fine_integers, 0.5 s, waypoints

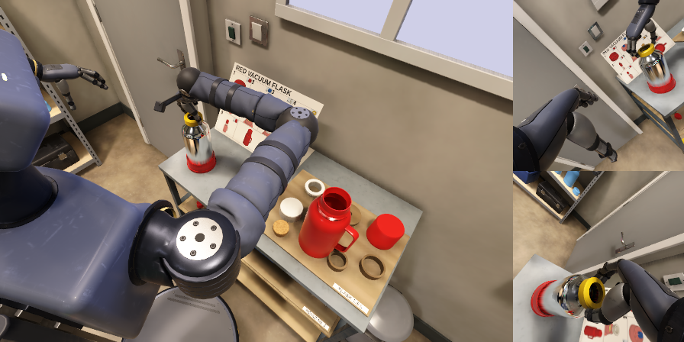R 585 31 237, 19 -15 -97, 62 78 0, 59, tips 15 7 124, 24 82 125, 6 80 125, -10 43 56, -22 42 51. L 529 362 291, 21 -15 -97, -79 55 -26, 96, tips 15 12 123, 21 -106 124, 4 -106 125, -13 -107 122, -28 -104 102. Camera -62 -322 817, 62 12 -78, 23 -97 3
58532,3052,23731,9598,27496,-1185,5873,1485,742,12427,2423,8186,12533,592,8045,12545,-995,4306,5605,-2201,4228,5091,52916,36154,29095,-13891,26589,-3486,9600,1509,1204,12307,2107,-10568,12423,401,-10621,12530,-1250,-10690,12154,-2810,-10438,10221

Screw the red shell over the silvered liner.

56458,-1269,27703,10164,27478,-1085,9577,1482,-1035,12387,2327,9944,12638,595,10299,12545,-992,4022,6144,-2139,3996,5518,52912,36151,29099,-13889,26588,-3487,9600,1509,1204,12307,2107,-10568,12423,401,-10621,12530,-1250,-10690,12154,-2810,-10438,10221
